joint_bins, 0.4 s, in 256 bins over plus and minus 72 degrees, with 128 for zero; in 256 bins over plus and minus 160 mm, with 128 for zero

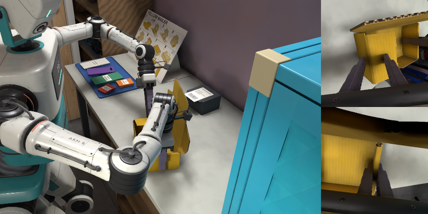R joints 79 33 -88 100 80 -88 67, 452 -126 26, 0 -1 -100, 0 -100 1, 9. L joints 83 49 -91 105 106 -58 49, 447 82 85, 0 -56 -83, 0 -83 56, 46. Torso joints 328. Base. Camera 285 -853 780, 17 81 -56, 98 -19 2

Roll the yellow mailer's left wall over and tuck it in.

128 128 128 128 128 128 128 0 137 114 119 126 116 119 146 92 128 128 128 128
